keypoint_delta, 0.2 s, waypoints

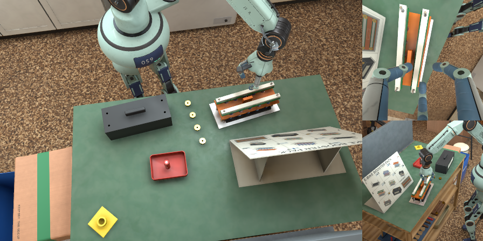R 240 939 568, -12 99 -4, 5 4 100, 49, tips 0 -32 147, 28 16 146, -28 16 147. Base. Camera 1097, -3 92 39, 100 3 0

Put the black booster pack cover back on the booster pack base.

R450489488479498502529502500t500500500i500500500m500500500 B500500500
